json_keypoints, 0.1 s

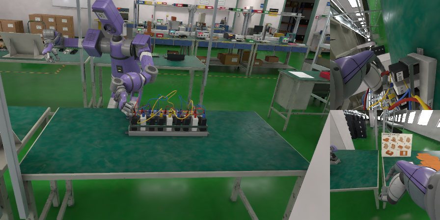R 417 -300 264, -1 49 -87, 100 -2 -1, 9, tips 18 30 106, 18 64 108, 7 43 74, -10 40 66. L 696 375 125, 2 89 -46, -100 4 4, 2, tips 18 -34 106, 18 -57 108, 7 -45 63, -10 -43 56. Base. Camera 1839 770 692, -90 -19 -40, -23 97 7
{"right": {"points": [417.2, -358.9, 369.0, 402.1, -300.1, 264.5, 431.0, -300.5, 264.0], "thumb": [18.0, 29.8, 106.3], "index": [17.8, 64.0, 107.9], "middle": [6.7, 43.3, 73.6], "ring": [-10.0, 40.3, 66.1]}, "left": {"points": [693.9, 268.1, 180.2, 685.4, 375.1, 125.4, 707.1, 374.2, 124.6], "thumb": [18.0, -34.1, 106.3], "index": [18.4, -57.0, 108.1], "middle": [6.7, -44.8, 62.8], "ring": [-10.3, -42.9, 55.8]}, "base": [0.0, 0.0, 0.000]}

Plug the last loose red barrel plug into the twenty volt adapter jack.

{"right": {"points": [417.5, -358.6, 369.0, 402.5, -299.8, 264.5, 431.3, -300.3, 264.0], "thumb": [18.0, 30.0, 106.3], "index": [17.7, 63.7, 107.8], "middle": [6.7, 43.7, 73.2], "ring": [-10.0, 40.5, 65.4]}, "left": {"points": [693.2, 268.5, 173.7, 685.3, 375.4, 119.0, 705.2, 374.6, 118.2], "thumb": [20.0, -52.0, 95.2], "index": [22.4, -38.9, 96.1], "middle": [6.7, -44.8, 62.9], "ring": [-10.3, -43.7, 55.1]}}
